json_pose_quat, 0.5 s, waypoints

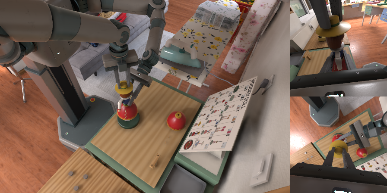R 515 -99 1085, 0 0 -100, 76 65 0, 32. L 515 -99 955, -15 -85 -50, -98 17 0, 38. Base. Camera 802 -530 1664, -24 56 -80, 92 40 1
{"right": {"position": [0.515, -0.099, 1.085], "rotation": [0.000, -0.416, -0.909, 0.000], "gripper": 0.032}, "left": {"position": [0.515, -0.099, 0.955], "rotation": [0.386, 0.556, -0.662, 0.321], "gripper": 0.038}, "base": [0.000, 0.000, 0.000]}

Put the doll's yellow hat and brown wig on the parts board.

{"right": {"position": [0.514, -0.099, 1.108], "rotation": [0.001, -0.411, -0.912, 0.001], "gripper": 0.022}, "left": {"position": [0.515, -0.099, 0.952], "rotation": [0.383, 0.558, -0.662, 0.321], "gripper": 0.029}, "base": [0.000, 0.000, 0.001]}
